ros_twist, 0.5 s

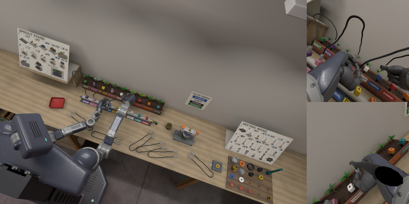R 733 -187 160, 66 59 -47, 65 -76 -3, 1, tips 18 34 106, 19 56 108, 7 45 63, -10 42 56, -22 42 51. L 620 -83 131, 74 -63 -24, -68 -68 -27, 2, tips 17 -34 106, 19 -56 108, 6 -45 63, -10 -43 56, -22 -42 51. Base. Camera -73 -466 1471, 53 3 -85, 30 -94 15

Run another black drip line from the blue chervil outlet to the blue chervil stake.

right_twist: {linear: {x: 0.034, y: -0.036, z: -0.034}, angular: {x: -0.08, y: -0.03, z: -0.01}}
right_gripper: {position: 0.000}
right_thumb: {thumb_x: 0.000, thumb_y: 0.000, thumb_z: 0.000}
right_index: {index_x: 0.000, index_y: 0.000, index_z: 0.000}
right_middle: {middle_x: 0.000, middle_y: 0.000, middle_z: 0.000}
right_ring: {ring_x: 0.000, ring_y: 0.000, ring_z: 0.000}
right_little: {little_x: 0.000, little_y: 0.000, little_z: 0.000}
left_twist: {linear: {x: 0.044, y: 0.041, z: -0.074}, angular: {x: -0.23, y: 0.37, z: 0.33}}
left_gripper: {position: 0.000}
left_thumb: {thumb_x: 0.000, thumb_y: 0.000, thumb_z: 0.000}
left_index: {index_x: 0.000, index_y: 0.000, index_z: 0.000}
left_middle: {middle_x: 0.000, middle_y: 0.000, middle_z: 0.000}
left_ring: {ring_x: 0.000, ring_y: 0.000, ring_z: 0.000}
left_little: {little_x: 0.000, little_y: 0.000, little_z: 0.000}
cmd_vel: {linear: {x: 0.000, y: 0.000}, angular: {z: 0.000}}
